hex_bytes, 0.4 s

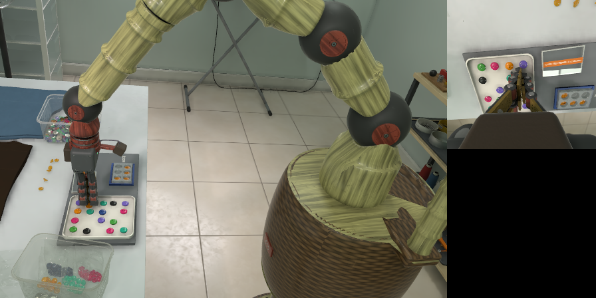R -243 747 781, 0 100 0, -10 0 99, 0. Base. Camera 1527, 8 57 82, 99 -14 0

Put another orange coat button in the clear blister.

83C7FD76F800800800E4D800800800
